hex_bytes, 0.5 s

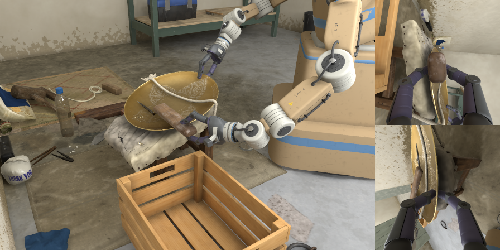R 57 461 1255, -52 68 -51, 48 73 48, 0, tips 0 -10 146, 0 5 145. L -6 503 906, -84 19 52, -20 -98 4, 19, tips 0 18 145, 0 -18 146. Camera 807, 0 48 88, 100 0 0

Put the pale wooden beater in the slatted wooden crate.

801800800800800800FEF80080080080080080078BB1B7C28D18449D9F73800800800800800800
